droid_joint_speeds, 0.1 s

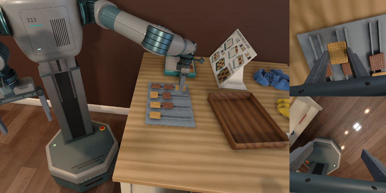R joints 87 40 -80 123 -87 98 -97, 496 -165 264, 0 0 -100, 0 -100 0, 128. L joints 91 11 115 109 98 66 113, 360 625 76, 0 0 -100, 81 -58 0, 47. Torso joints 790. Base. Camera 1077 -31 774, -67 38 -64, 47 88 3

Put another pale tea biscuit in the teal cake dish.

[0.00, 0.01, 0.00, 0.00, 0.00, 0.00, -0.01, 0.00, -0.07, 0.47, -0.08, -0.03, 0.02, 0.10, -0.45, 0.66, 0.000, 0.000, 0.000, 0.00]
